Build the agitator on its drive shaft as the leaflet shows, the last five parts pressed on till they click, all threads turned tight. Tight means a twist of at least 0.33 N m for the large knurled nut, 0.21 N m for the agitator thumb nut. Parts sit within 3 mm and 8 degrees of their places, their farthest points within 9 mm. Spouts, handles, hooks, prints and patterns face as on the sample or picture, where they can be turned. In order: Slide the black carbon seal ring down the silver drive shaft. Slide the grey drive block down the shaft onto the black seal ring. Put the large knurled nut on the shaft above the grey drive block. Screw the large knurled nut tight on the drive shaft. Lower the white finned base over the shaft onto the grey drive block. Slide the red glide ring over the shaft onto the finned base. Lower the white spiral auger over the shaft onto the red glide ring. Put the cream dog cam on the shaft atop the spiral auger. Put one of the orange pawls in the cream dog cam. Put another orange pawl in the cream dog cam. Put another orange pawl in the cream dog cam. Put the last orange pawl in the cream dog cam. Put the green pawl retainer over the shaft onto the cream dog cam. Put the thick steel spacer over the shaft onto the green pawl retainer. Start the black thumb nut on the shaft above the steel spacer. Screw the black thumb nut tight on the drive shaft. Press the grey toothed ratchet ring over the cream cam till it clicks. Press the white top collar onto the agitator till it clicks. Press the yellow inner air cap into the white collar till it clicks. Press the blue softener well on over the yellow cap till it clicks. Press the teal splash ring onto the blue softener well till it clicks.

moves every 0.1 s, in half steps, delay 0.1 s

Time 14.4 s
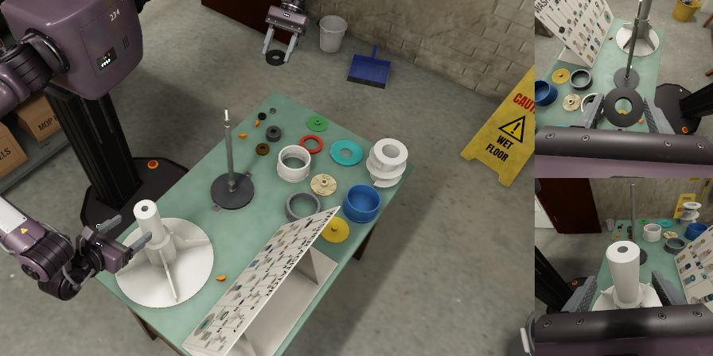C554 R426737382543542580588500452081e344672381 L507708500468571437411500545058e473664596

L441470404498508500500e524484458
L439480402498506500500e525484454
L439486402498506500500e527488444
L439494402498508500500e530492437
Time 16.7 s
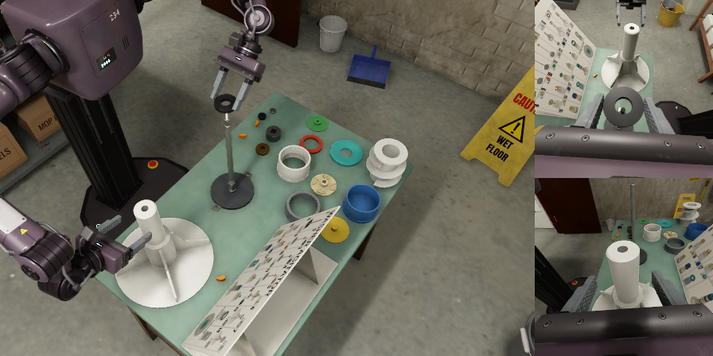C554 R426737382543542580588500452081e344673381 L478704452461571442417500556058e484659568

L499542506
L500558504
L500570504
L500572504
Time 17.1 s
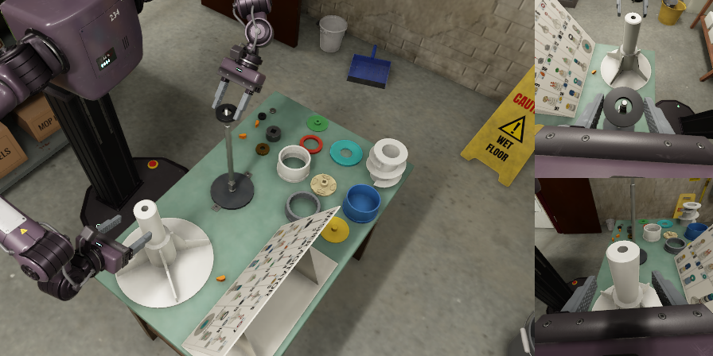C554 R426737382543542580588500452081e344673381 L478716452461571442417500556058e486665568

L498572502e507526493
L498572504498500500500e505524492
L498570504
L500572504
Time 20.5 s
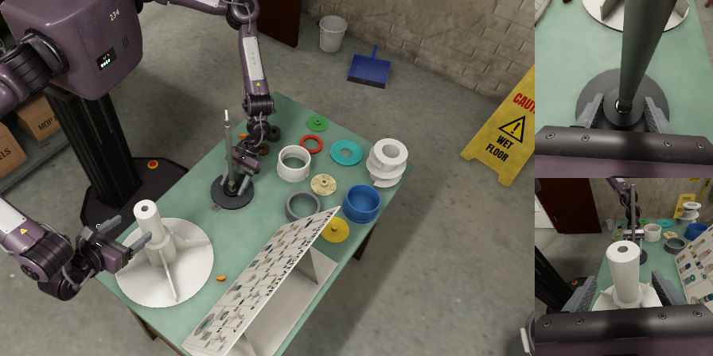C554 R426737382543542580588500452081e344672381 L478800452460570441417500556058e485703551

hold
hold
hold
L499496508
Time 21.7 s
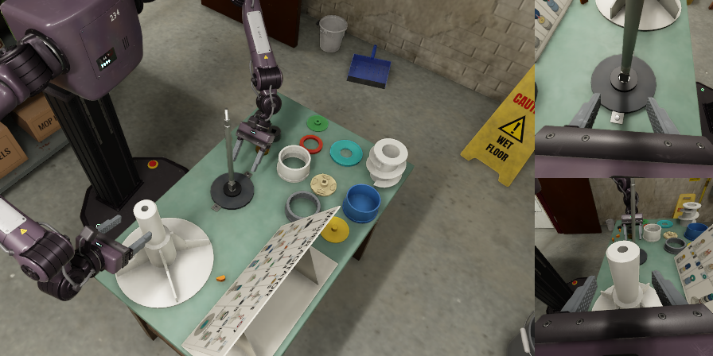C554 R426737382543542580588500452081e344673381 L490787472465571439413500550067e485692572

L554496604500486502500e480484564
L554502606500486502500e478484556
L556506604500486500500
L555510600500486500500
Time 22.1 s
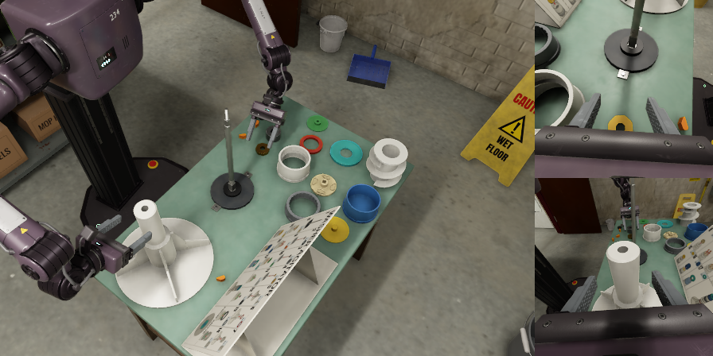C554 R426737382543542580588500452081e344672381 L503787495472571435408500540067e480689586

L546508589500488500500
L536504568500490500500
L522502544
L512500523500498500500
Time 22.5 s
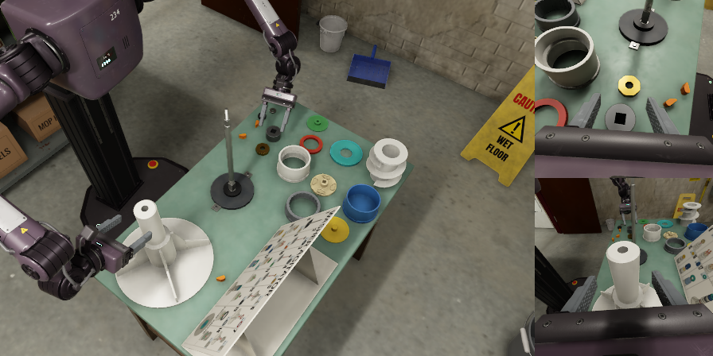C554 R426737382543542580588500452081e344672381 L511789511476571433406500533067e477689593

L503500508
hold
hold
hold
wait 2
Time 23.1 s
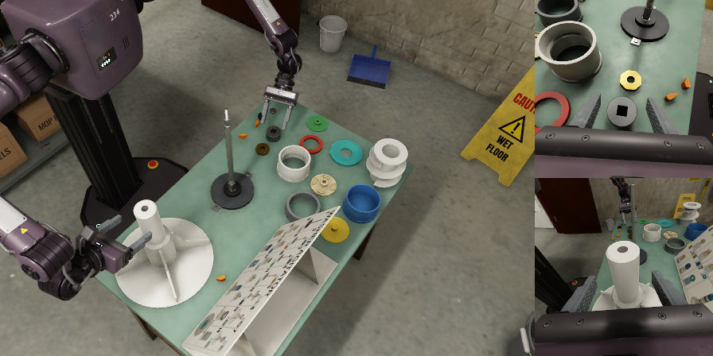C554 R426737382543542580588500452081e344672381 L512789511477571433405500533067e477689593

L498498500
hold
L498498500
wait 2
L500506502
L500516502
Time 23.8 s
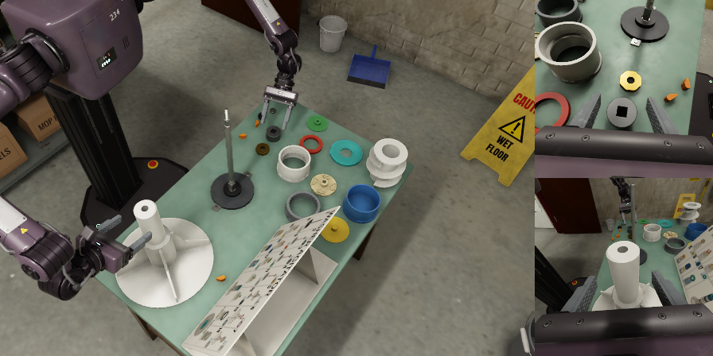C554 R426737382543542580588500452081e344672381 L512789511477571433405500533067e477689592

L498530502
L500540500
L498538502
L498530502
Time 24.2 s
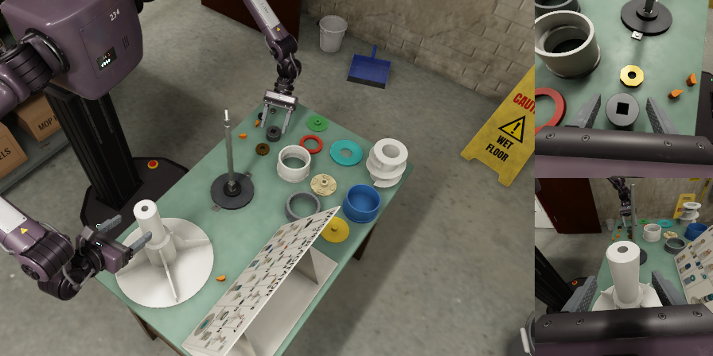C554 R426737382543542580588500452081e344672381 L512796511476571433406499533067e478693589

L498522502
L498514500500498498479
hold
L500500502
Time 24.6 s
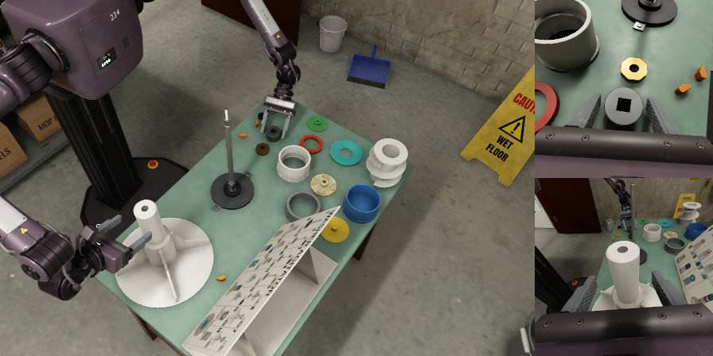C554 R426737382543542580588500452081e344672381 L512801511477571433405500532067e478695588

hold
hold
hold
L498496502
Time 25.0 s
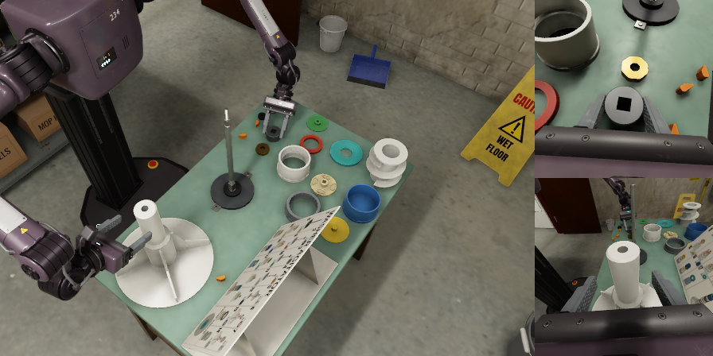C554 R426737382543542580588500452081e344672381 L512801511478571433405500532052e478695588

L498486502498500500492
L502470498498502500500e504482500
L509446487500504500500
L513424473500504500500
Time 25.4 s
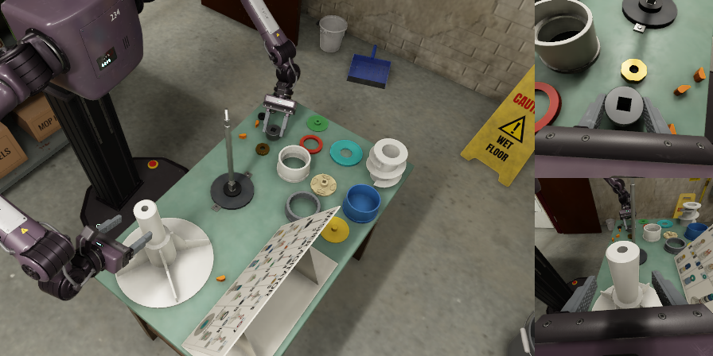C554 R426737382543542580588500452081e344673381 L512797511477571433405500533052e479692589

L513406465500506500500
L510394461500508500500
L504388456500508500500
L498388454500506500500e507458493
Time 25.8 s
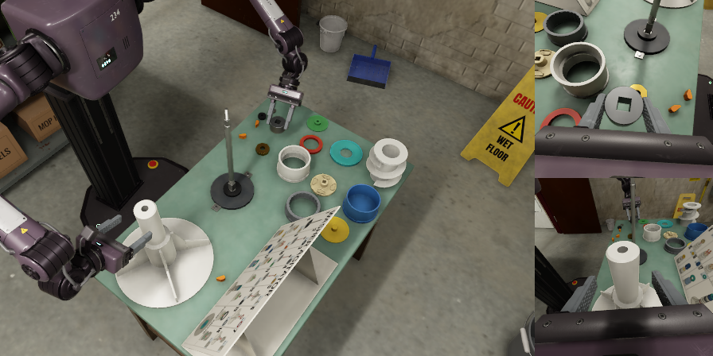C554 R426737382543542580588500452081e344673381 L515776503474571434407500537052e479683590

L490390455500508502500e507458487
L484390454498508502500e505458486
L480392454498508500500e505464490
L476394454500508500500e506466482
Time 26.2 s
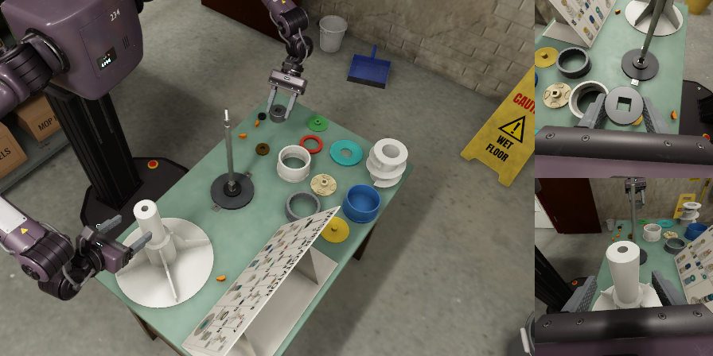C554 R426737382543542580588500452081e344673381 L513751492470571436409500542052e480674588

L471396451500506500500
L467396449500506500500
L461400448500508500500
L455404445498508500500
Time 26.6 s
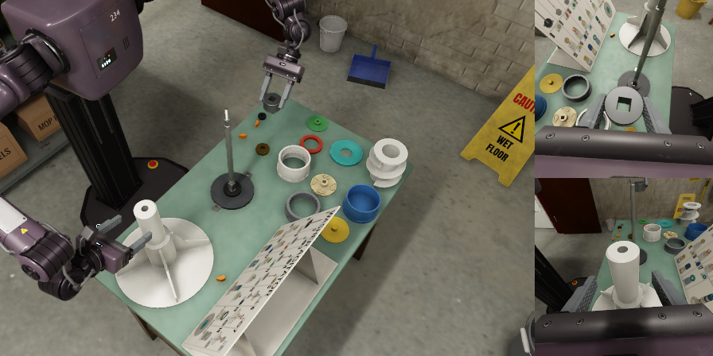C554 R426737382543542580588500452081e344673381 L506728481467571438411500546052e481667585

L449410443498508500500
L443414442500508502500e508464461
L436422438500508502500e508466457
L430436435498506500500e508474455
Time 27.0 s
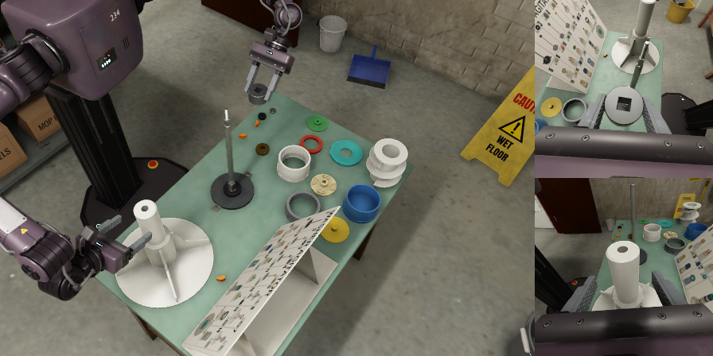C554 R426737382543542580588500452081e344673381 L495709467463571440414500552052e482660577

L432456439498506500500
L439472448498506500500
L453488463
L472496481500502500500
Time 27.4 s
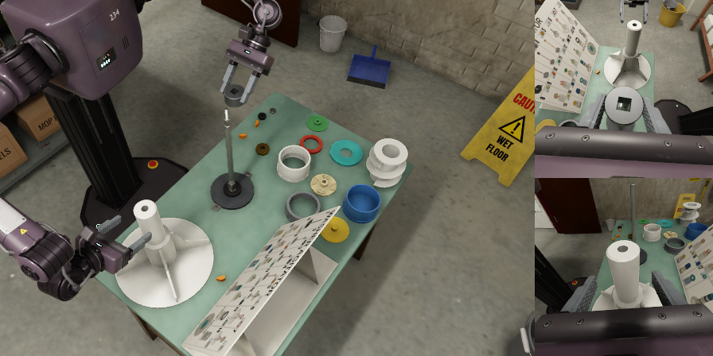C554 R426737382543542580588500452081e344672381 L480701454461571441417500556052e484657569

L486498495
hold
hold
hold
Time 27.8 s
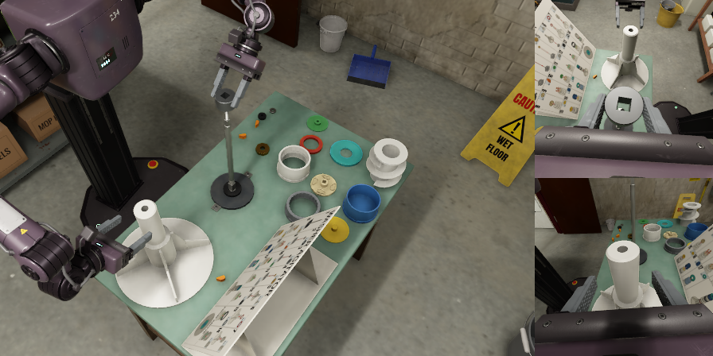C554 R426737382543542580588500452081e344672381 L478701452460571442417500556052e484657568

hold
hold
L502498504
L501498506
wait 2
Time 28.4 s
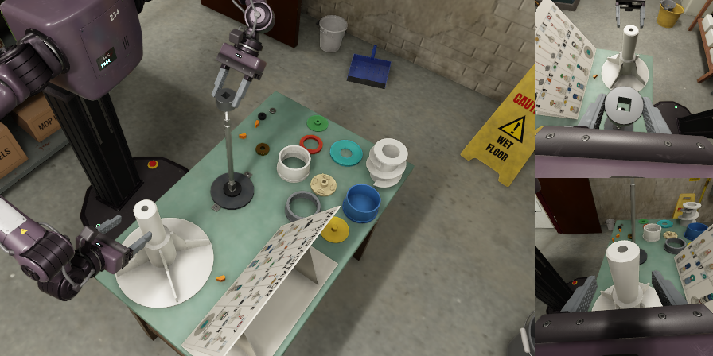C554 R426737382543542580588500452081e344672381 L478701452460571442417500556052e484657569

hold
L498508502498498500500
L498520502498496500500
L500532504
L500540504500498500500
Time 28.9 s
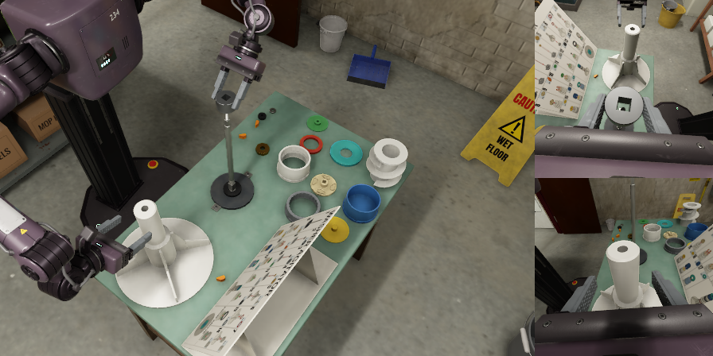C554 R426737382543542580588500452081e344672381 L478704452462571440416501555052e484660569

L498544504
L498544504
L500538504
L500532504e503508494
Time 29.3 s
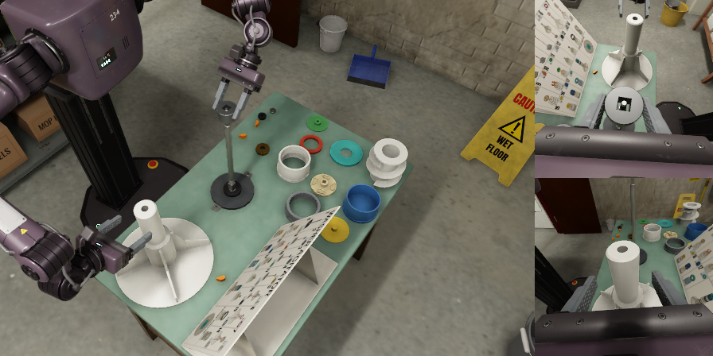C554 R426737382543542580588500452081e344672381 L478715452462571440416500554052e485664569

L498526504e502506496
L498522504e502506496
L500518504
L500512504
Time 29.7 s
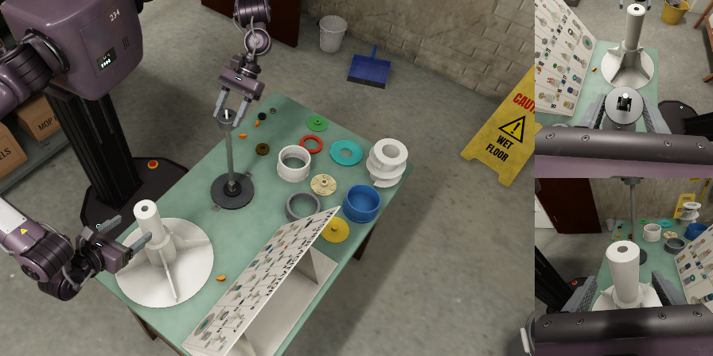C554 R426737382543542580588500452081e344673381 L478720452462570440416501554052e486665569

L502508504
hold
hold
L500510504
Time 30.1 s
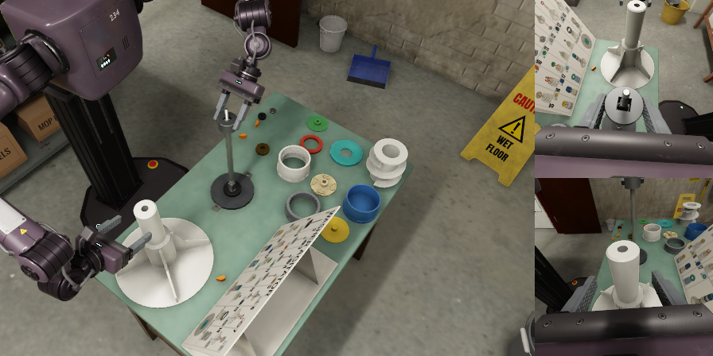C554 R426737382543542580588500452081e344673381 L478722452462570440416500554052e486666569

L500524504
L500542504
L500554504
L500558504
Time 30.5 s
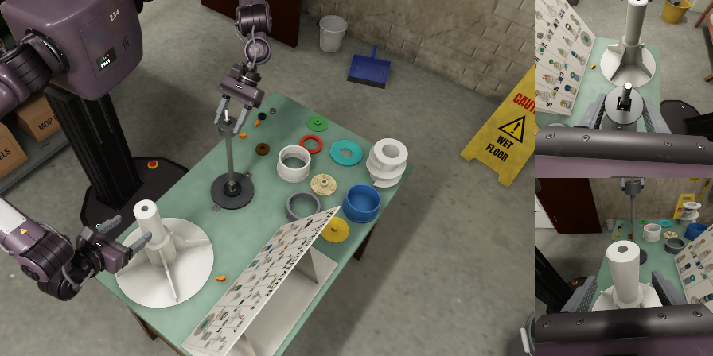C554 R426737382543542580588500452081e344673381 L478729452462571440416500554052e487669568

L500558504
L500560504
L500560504e505520486
L500560504e504516482
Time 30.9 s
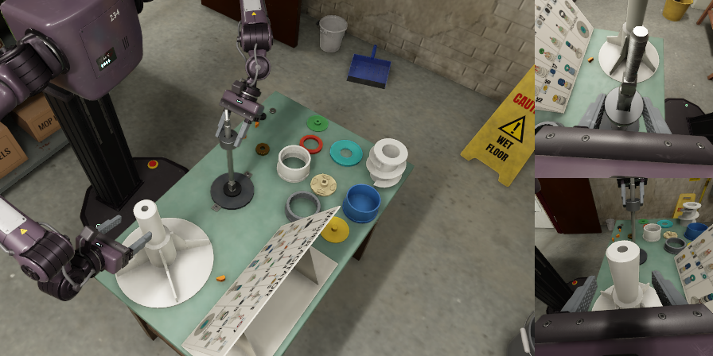C554 R426737382543542580588500452081e344673381 L478743452462570440416500554052e488675567

L500558504
L500558504
L500558504
L500560504
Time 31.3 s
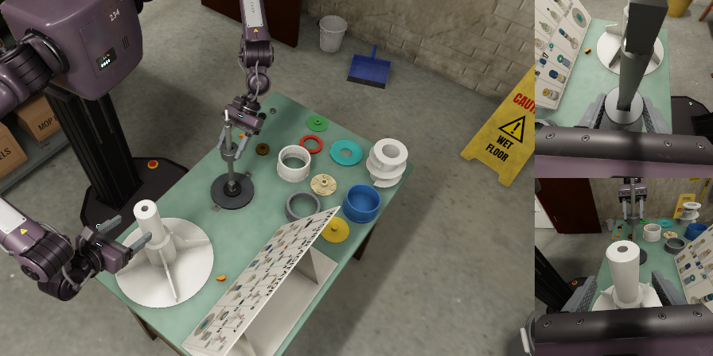C554 R426737382543542580588500452081e344672381 L478757452462570440416500554052e488681564

L500560504500500500500
L500560504
L500558504
L500558502
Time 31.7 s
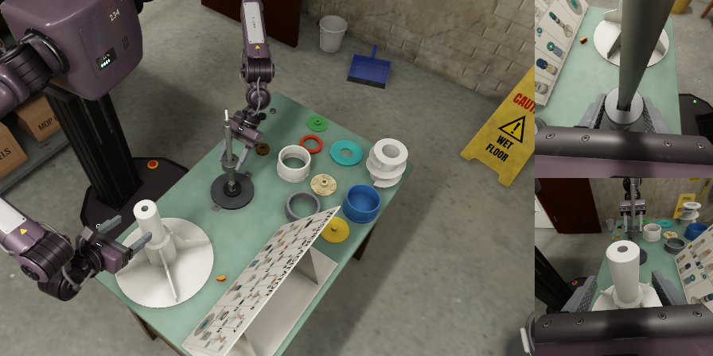C554 R426737382543542580588500452081e344672381 L478770452461570440416500554052e488688561

L500558502e498526478
L500548504e500520476
L500538502
L498530504
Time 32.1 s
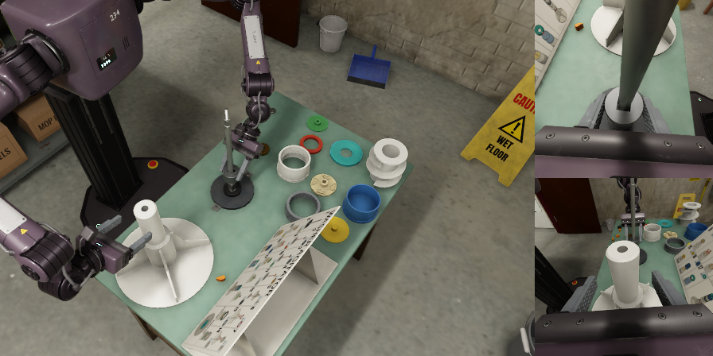C554 R426737382543542580588500452081e344672381 L478782452461571441416500554052e488693557

L498522504
L500520502
L500520502
L500520502
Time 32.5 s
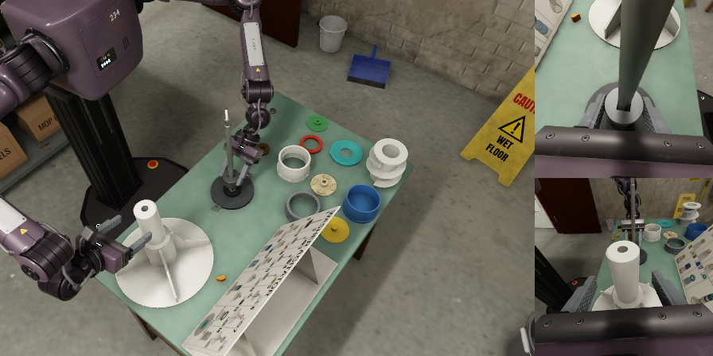C554 R426737382543542580588500452081e344672381 L478788452462571440416500554052e487696555

L500522504
L500522504
L500520504
L500518504
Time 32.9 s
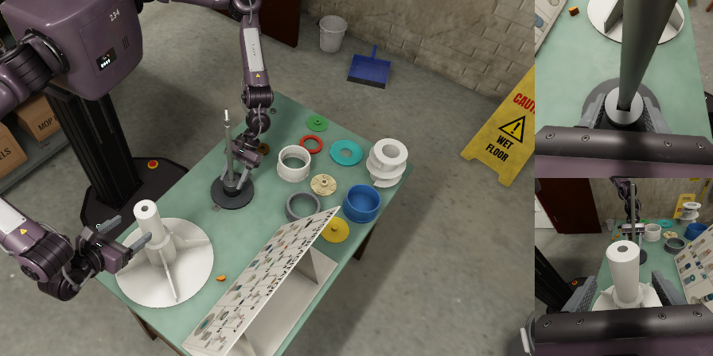C554 R426737382543542580588500452081e344672381 L478794452461570440416500554052e486699554

L500512502
L500506502
hold
hold
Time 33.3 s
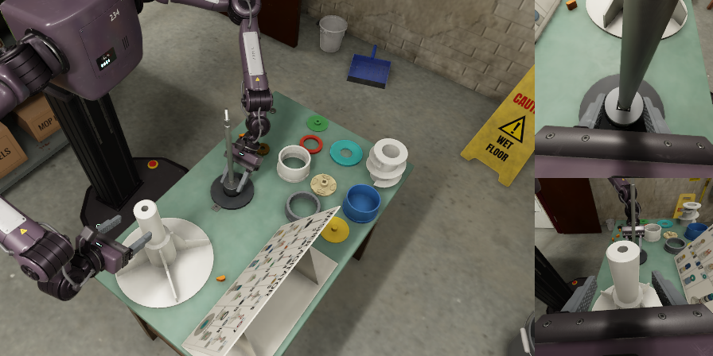C554 R426737382543542580588500452081e344672381 L478796452462571440416500554052e486700553

L500502504500500500512
hold
hold
hold
hold
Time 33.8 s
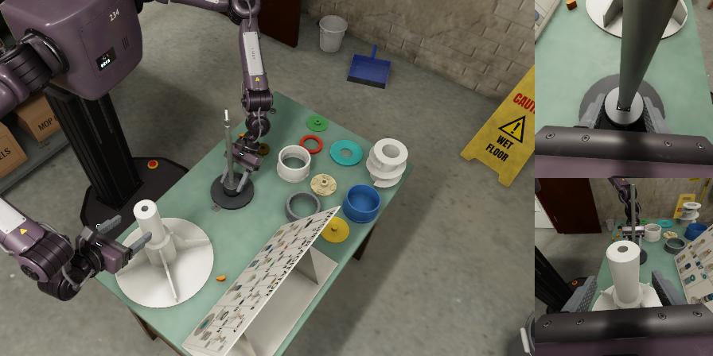C554 R426737382543542580588500452081e344673381 L478796452462571441416500554064e486700553

hold
L500492504
L503486510
L510474521
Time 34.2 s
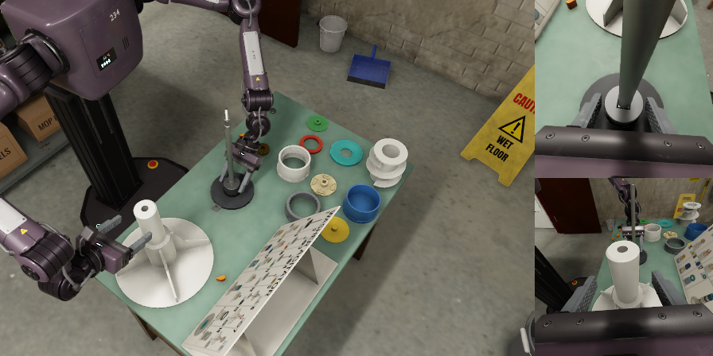C554 R426737382543542580588500452081e344672381 L478795453462571441416500554064e486699554

L519460532
L528458547500502500500
L532470563500506500500e503468536
L539486578500508500500e501472534
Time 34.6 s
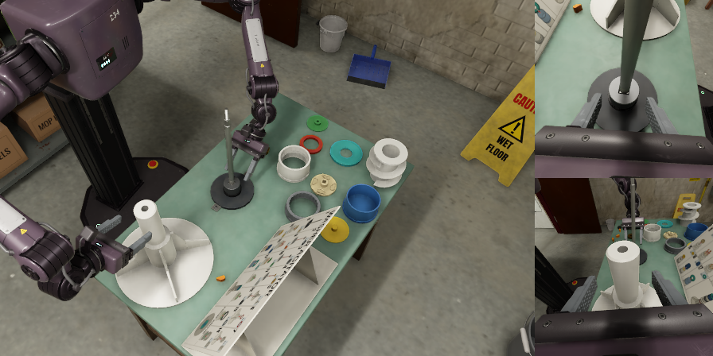C554 R426737382543542580588500452081e344673381 L484788463461571441417500556064e487693563

L546496589500510500500e497478534
L547504595500512500500e497488528
L547510595500512502500e494488520
L544516589500510502500
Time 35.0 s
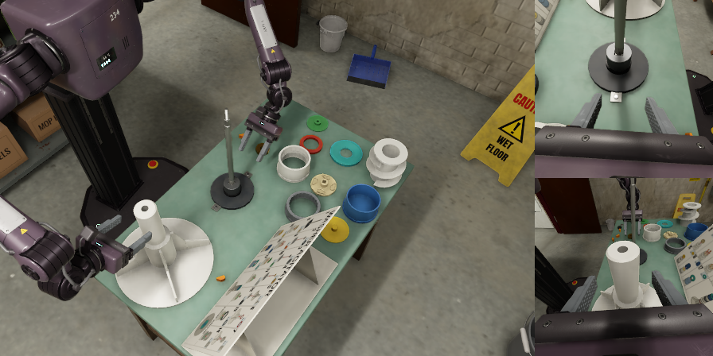C554 R426737382543542580588500452081e344673381 L495788483456571445422500562064e486689570

L537518574500508500500
L527518555500508500500
L515512534
L506506517
